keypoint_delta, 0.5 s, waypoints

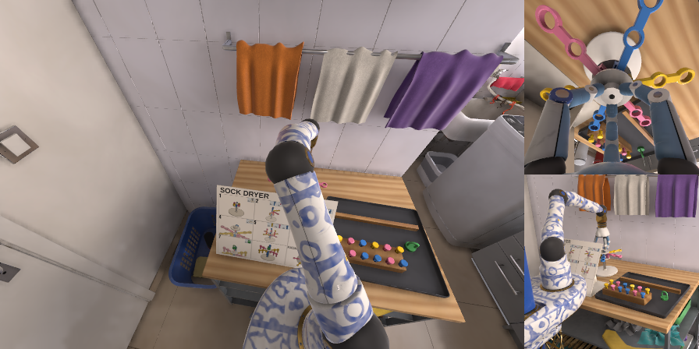R 158 638 556, -1 100 0, 98 1 21, 25, tips 0 -20 144, 18 10 145, -17 11 144. Base. Camera 797, 0 74 67, 100 0 0

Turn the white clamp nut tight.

R499500500525501533475501468t500510495i483491491m516492491 B500500500
